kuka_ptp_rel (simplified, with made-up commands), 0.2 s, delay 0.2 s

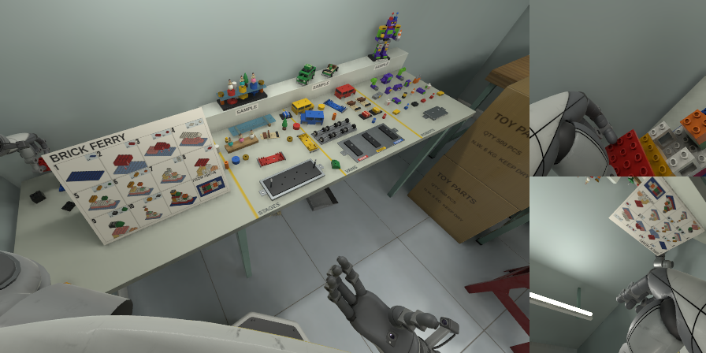R joints -43 20 -23 127 -39 62 -129, 225 -130 335, 12 29 95, 44 85 -31, 104, tips 9 -10 133, 25 112 135, 7 113 135, -11 113 131. L joints 43 93 -102 69 30 3 96, 487 830 110, 2 2 -100, -87 -48 -3, 29, tips 14 -18 123, 17 -78 123, 7 -48 69, -11 -46 60. Torso joints 808. Base. Camera 121 22 699, 60 11 -80, 19 -98 1

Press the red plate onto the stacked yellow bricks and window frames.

R: PTP_REL {A1 -0.10, A2 -0.12, A3 -0.30, A4 0.15, A5 -0.41, A6 -0.20, A7 -0.08}
L: PTP_REL {A1 -0.37, A2 -0.30, A3 0.08, A4 -0.72, A5 0.25, A6 0.60, A7 -0.08}
L: GRIP(13.5)
SET_base({forward 0.6, left -0.9, turn_left 0.06})
